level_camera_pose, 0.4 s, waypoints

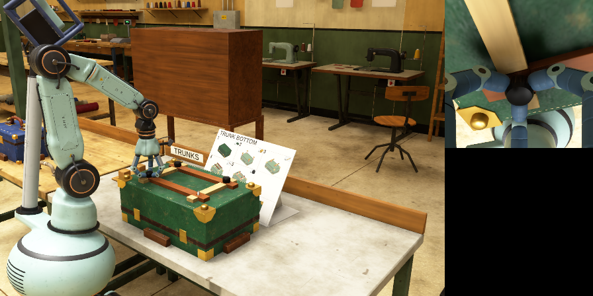R -272 590 1500, -1 100 -1, 2 -1 -100, 22, tips 0 -19 132, 18 8 132, -15 10 132. Base. Camera 774, 0 31 95, 100 1 0
R432648625499600499502499400022t500500500i500500500m500500500 B500500500

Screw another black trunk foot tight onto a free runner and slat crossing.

R432648625499600499482499402007t500512491i482490488m517491487
